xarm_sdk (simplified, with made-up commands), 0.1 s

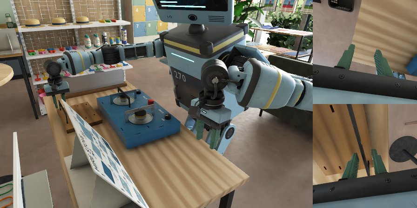R 658 -361 77, 1 0 -100, 100 4 1, 30. L 340 403 216, 0 1 -100, 6 -100 -1, 46. Base. Camera 745 779 614, -46 -76 -46, -86 52 0
right.set_servo_cartesian([657.5, -361.4, 76.6, 179.6, -0.3, 92.0])
right.set_gripper_position(233)
left.set_servo_cartesian([340.4, 403.0, 215.9, -179.4, 0.1, 3.6])
left.set_gripper_position(353)
base.move(0.0, 0.0, 0.0)

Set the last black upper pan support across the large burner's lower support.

right.set_gripper_position(1)
left.set_servo_cartesian([340.3, 403.1, 215.7, -179.4, 0.1, 3.6])
